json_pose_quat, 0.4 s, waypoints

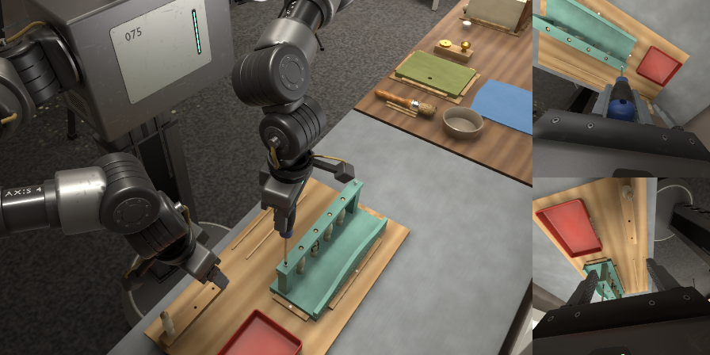R 458 -210 205, -4 31 -95, -99 -13 0, 84. L 522 -66 278, -3 -2 -100, 36 -93 1, 32. Base. Camera 860 -433 925, -49 47 -74, 71 71 -2
{"right": {"position": [0.458, -0.210, 0.205], "rotation": [0.104, -0.742, 0.652, 0.118], "gripper": 0.084}, "left": {"position": [0.522, -0.066, 0.278], "rotation": [0.007, 0.983, 0.183, -0.019], "gripper": 0.032}, "base": [0.000, 0.000, 0.000]}

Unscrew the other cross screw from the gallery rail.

{"right": {"position": [0.458, -0.210, 0.204], "rotation": [0.103, -0.742, 0.652, 0.118]}, "left": {"position": [0.523, -0.067, 0.275], "rotation": [0.008, 0.941, 0.337, -0.021], "gripper": 0.000}, "base": [0.000, 0.000, -0.001]}
